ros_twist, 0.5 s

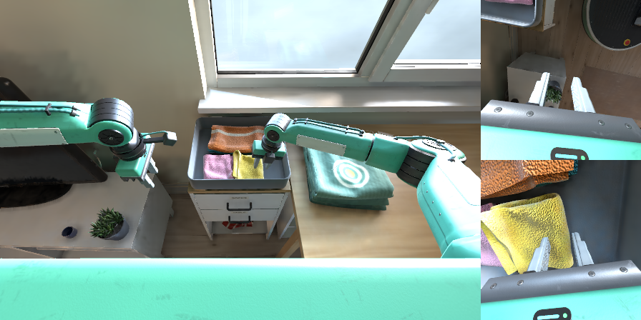R 575 -83 797, 0 16 -99, 1 -99 -16, 36. L 417 247 974, 1 0 -100, -100 -1 -1, 36. Base. Head 0 54. Camera 128 1 1460, 58 0 -81, 0 -100 0

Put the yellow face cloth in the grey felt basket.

right_twist: {linear: {x: 0.000, y: -0.001, z: -0.012}, angular: {x: 0.00, y: 0.00, z: 0.00}}
right_gripper: {position: 0.036}
left_twist: {linear: {x: 0.000, y: 0.000, z: 0.000}, angular: {x: 0.00, y: 0.00, z: 0.00}}
left_gripper: {position: 0.036}
cmd_vel: {linear: {x: 0.000, y: 0.000}, angular: {z: 0.000}}
head: {pan: 0.00, tilt: 0.00}
